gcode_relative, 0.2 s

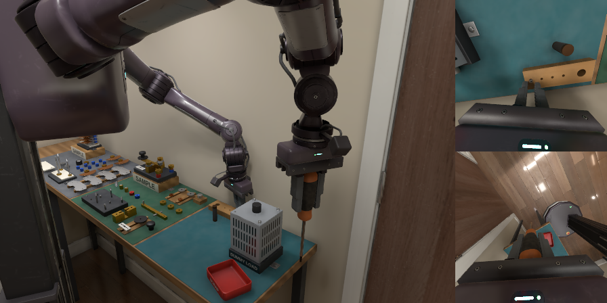R 431 -250 334, 0 0 -100, -100 -1 0, 29. L 485 228 47, 12 3 -99, -23 97 0, 14. Base. Camera 116 -721 647, 30 88 -36, 94 -33 -1

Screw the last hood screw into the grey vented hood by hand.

T1 G91 G1 X0.0 Y0.0 Z0.0 A0.0 B0.0 C0.0 S0.3
T2 G91 G1 X0.0 Y-0.4 Z-5.7
